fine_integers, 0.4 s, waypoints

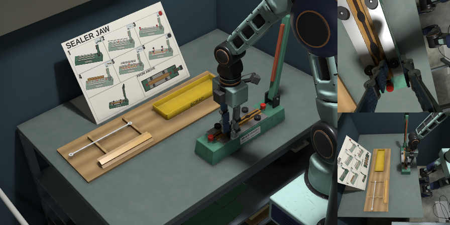R 404 14 88, 0 0 -100, -100 5 0, 30. Base. Camera -523 875 1151, 65 -45 -61, -61 -79 -8
40391,1355,8804,-21604,22741,-11,2955,0,0,0

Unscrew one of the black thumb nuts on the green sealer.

40364,1323,8814,-17696,25946,-36,1161,-25,-18,-1
